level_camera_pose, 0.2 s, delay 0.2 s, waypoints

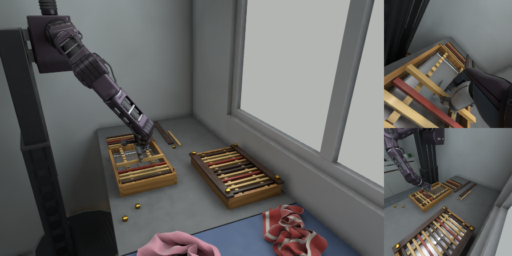R -218 538 974, 2 100 3, -36 -2 93, 0, tips 13 30 104, 14 48 105, 6 37 54, -8 33 49, -17 32 46. Base. Camera 614, 0 38 92, 100 1 0
R445635494502600503464498593000t500500500i500500500m500500500r500500500l500500500 B500500500

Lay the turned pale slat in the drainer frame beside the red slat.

R445637494504600504463498593000t501511496i502489496l500501500
